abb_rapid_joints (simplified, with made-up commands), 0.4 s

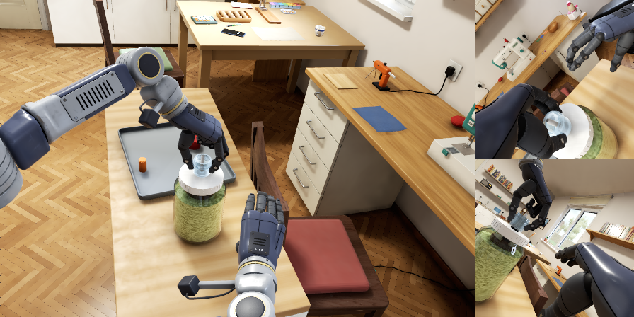R joints 43 44 -53 72 110 -57 -74, 598 -107 1024, 35 65 -68, 32 60 73, 96, tips 15 -12 123, 21 106 124, 4 106 125, -13 107 122, -28 104 102. L joints -65 89 81 96 -59 -73 -53, 545 42 1074, 6 0 -100, -94 34 -5, 26, tips 14 -25 124, 24 -66 125, 5 -66 124, -10 -43 56, -22 -42 51. Torso joints 614. Base. Camera 326 -532 1581, 36 70 -62, 92 -37 12
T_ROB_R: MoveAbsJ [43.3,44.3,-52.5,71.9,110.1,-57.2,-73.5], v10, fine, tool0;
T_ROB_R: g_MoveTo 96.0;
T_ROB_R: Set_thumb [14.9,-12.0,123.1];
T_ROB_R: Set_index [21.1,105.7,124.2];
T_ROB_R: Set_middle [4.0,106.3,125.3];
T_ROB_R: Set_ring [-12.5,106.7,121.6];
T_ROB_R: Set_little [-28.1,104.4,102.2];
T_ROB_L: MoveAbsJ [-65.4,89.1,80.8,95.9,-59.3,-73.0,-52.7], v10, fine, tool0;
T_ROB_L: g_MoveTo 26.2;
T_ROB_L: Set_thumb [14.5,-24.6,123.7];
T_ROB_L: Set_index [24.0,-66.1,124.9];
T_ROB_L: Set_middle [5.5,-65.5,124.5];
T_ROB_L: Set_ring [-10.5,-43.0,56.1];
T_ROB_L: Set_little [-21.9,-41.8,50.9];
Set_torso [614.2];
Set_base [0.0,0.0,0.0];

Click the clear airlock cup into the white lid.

T_ROB_R: MoveAbsJ [43.6,44.3,-52.7,72.5,110.0,-57.2,-73.2], v10, fine, tool0;
T_ROB_L: MoveAbsJ [-65.5,89.6,79.8,96.1,-60.4,-74.2,-52.3], v10, fine, tool0;
T_ROB_L: g_MoveTo 11.3;
T_ROB_L: Set_thumb [18.7,-61.4,109.0];
T_ROB_L: Set_index [21.1,-46.7,118.2];
T_ROB_L: Set_middle [5.3,-48.1,117.1];
T_ROB_L: Set_ring [-10.7,-43.3,56.0];
T_ROB_L: Set_little [-21.5,-41.9,50.9];
